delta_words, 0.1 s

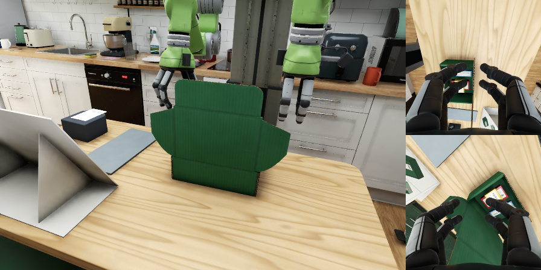R -69 228 679, -5 99 -14, 81 12 57, 47, tips 19 -32 147, 18 31 147, -18 31 147, -18 -31 146. L 204 195 528, 1 100 4, -29 4 -96, 23, tips 18 20 146, 18 -20 147, -18 -20 147, -18 20 147. Base. Camera 1309, 1 44 90, 100 -3 0

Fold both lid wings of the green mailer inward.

R left 15 up 15 ccw 8 tipleft 1 open 1t500499499i500501500m500501500r500499500 L right 1 up 1 tipaway 0 open 1i500500500m500500500r500500500 B500500500
